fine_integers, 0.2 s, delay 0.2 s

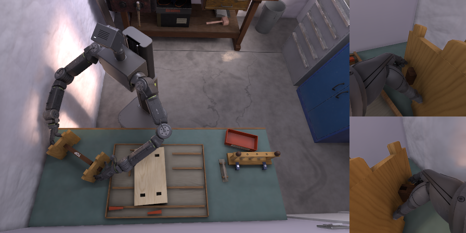R 652 -4 82, -8 79 -61, 100 9 0, 81, tips 12 -11 103, 17 88 105, 3 90 105, -11 90 102, -23 87 86. L 608 302 81, 14 -78 -61, -98 -18 0, 81, tips 12 11 103, 18 -89 104, 4 -90 105, -10 -90 102, -24 -88 86. Base. Camera 509 748 1306, -36 -24 -90, -63 77 5
65201,-448,8184,-15838,-17411,-7747,8060,1242,-1057,10321,1663,8764,10465,315,8988,10488,-1052,9014,10239,-2340,8744,8599,60829,30246,8110,18477,-15406,8986,8060,1216,1090,10307,1763,-8888,10401,367,-8976,10536,-1015,-8993,10221,-2379,-8762,8592,0,0,0

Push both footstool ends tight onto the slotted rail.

64757,2276,8208,-15818,-17429,-7740,8060,1381,-1030,10272,1855,8962,10356,318,9005,10486,-1043,8938,10228,-2374,8792,8563,60914,29191,8122,18470,-15406,8988,8060,1268,1072,10323,1765,-8891,10400,325,-8955,10531,-1010,-8989,10224,-2386,-8758,8599,-4,2,1
